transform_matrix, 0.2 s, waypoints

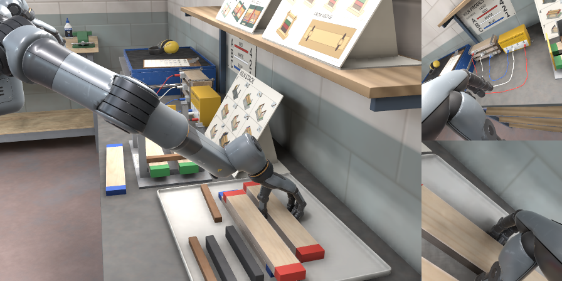R 558 -568 23, 0 -1 -100, 86 -52 0, 60, tips 17 9 124, 27 85 125, 6 85 125, -16 85 121. L 481 397 337, 0 0 -100, -100 0 0, 96, tips 17 13 122, 29 -106 123, 6 -107 125, -18 -107 121. Camera -332 -1139 625, 69 63 -36, 67 -74 0
right matrix: 0.518 0.855 -0.001 0.558 0.855 -0.518 -0.008 -0.568 -0.007 0.003 -1.000 0.023; gripper: 0.060; thumb: 0.017 0.009 0.124; index: 0.027 0.085 0.125; middle: 0.006 0.085 0.125; ring: -0.016 0.085 0.121
left matrix: 0.000 -1.000 -0.001 0.481 -1.000 0.000 0.000 0.397 0.000 0.001 -1.000 0.337; gripper: 0.096; thumb: 0.017 0.013 0.122; index: 0.029 -0.106 0.123; middle: 0.006 -0.107 0.125; ring: -0.018 -0.107 0.121

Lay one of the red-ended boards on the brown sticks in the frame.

right matrix: 0.520 0.854 0.004 0.558 0.854 -0.520 -0.006 -0.568 -0.003 0.006 -1.000 0.024; gripper: 0.040; thumb: 0.018 0.024 0.122; index: 0.026 0.076 0.124; middle: 0.006 0.079 0.124; ring: -0.016 0.080 0.121
left matrix: 0.007 -1.000 -0.001 0.481 -1.000 -0.007 0.000 0.398 0.000 0.001 -1.000 0.337
